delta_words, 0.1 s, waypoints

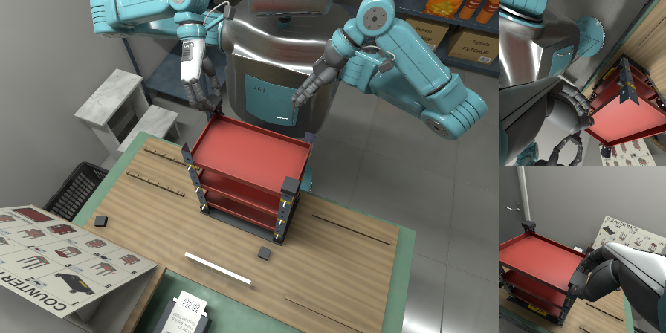R -94 544 510, 37 91 -18, -42 -1 -91, 27, tips 15 27 124, 24 68 125, 7 69 125. L 112 525 488, -68 46 -57, 3 -77 -64, 16, tips 15 -31 125, 24 -62 125, 6 -62 125. Base. Camera 1785, -1 86 51, 100 1 0

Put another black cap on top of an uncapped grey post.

R down 4 ccw 1 close 14t501515496i499491498m500495498 L right 0 tipaway 0 open 1t500501499i500500500m500500500 B500500500
